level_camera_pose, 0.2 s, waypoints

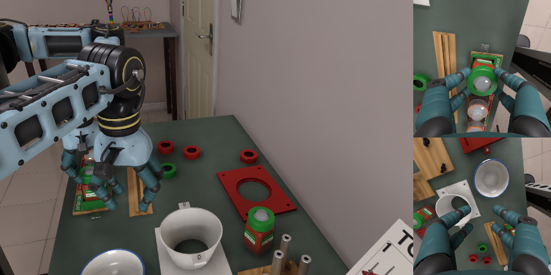R -124 349 394, 0 100 1, -100 0 6, 35, tips 19 -26 131, 19 25 131, -19 25 131, -19 -25 131. L -268 441 581, 0 100 0, -93 0 -36, 34, tips 19 25 130, 19 -25 131, -19 -25 131, -19 26 131. Base. Camera 538, 1 51 86, 100 -2 0
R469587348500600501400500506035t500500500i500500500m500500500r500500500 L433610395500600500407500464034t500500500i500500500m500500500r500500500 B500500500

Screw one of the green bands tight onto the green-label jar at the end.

R469587349500600501400500506036 L433611395500600500405500531019t499479493i500532487m500532487r500468487
